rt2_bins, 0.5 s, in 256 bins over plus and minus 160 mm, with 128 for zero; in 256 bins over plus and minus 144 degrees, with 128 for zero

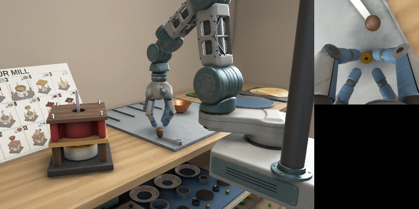R 470 63 52, 0 0 -100, 99 15 0, 37, tips 0 -27 157, 29 0 157, 0 29 157, -28 0 157. Base. Camera -265 817 397, 68 -69 -26, -71 -70 0

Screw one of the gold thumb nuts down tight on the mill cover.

0 128 127 109 128 128 128 197 128 129 128 126 128 128 128 126 128 130 128 128 128 128 128
